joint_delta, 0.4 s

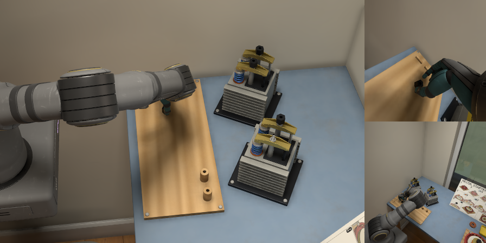R joints 30 61 53 104 -15 29 -78, 426 203 27, 0 0 -100, -7 100 0, 16, tips 13 19 104, 13 59 105, 5 37 62. Torso joints 580. Base. Camera 355 -720 1071, 8 64 -77, 99 -12 0

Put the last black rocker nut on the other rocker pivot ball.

R494515490493494491494499t500501500i500499500m500500500
